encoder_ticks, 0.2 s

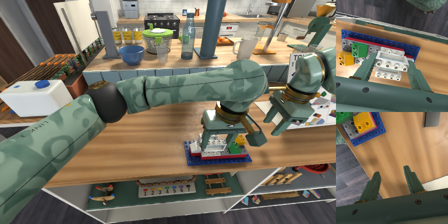R joints 98 47 -75 88 -138 124 83, 581 -287 91, 0 1 -100, 100 8 0, 48. L joints 100 -4 -79 83 128 -126 -36, 473 -89 92, 0 1 -100, -24 97 1, 63. Torso joints 197. Base. Head 10 42. Camera 214 14 436, 73 13 -67, 17 -98 0
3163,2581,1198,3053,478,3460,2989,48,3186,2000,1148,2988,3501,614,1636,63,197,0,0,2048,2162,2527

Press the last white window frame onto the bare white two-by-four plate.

3163,2581,1198,3053,478,3460,2988,48,3175,2002,1146,2989,3488,618,1632,53,197,0,0,2048,2162,2527
